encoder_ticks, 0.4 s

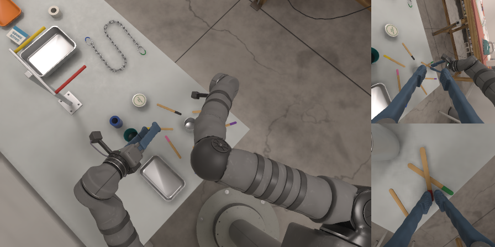R joints 103 -10 131 104 69 58 48, 443 -454 815, -1 -1 -100, 51 -86 0, 6. L joints 68 -9 -38 59 -134 100 -19, 596 -222 1081, -9 -78 -62, -60 -46 66, 32. Camera 432 -126 1881, 9 -20 -98, -91 -42 0
3218,1931,3541,3227,2829,2705,2588,6,2820,1950,1610,2724,520,3180,1829,32

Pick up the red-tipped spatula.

3254,1943,3557,3251,2874,2715,2534,0,2820,1950,1610,2723,520,3180,1829,32
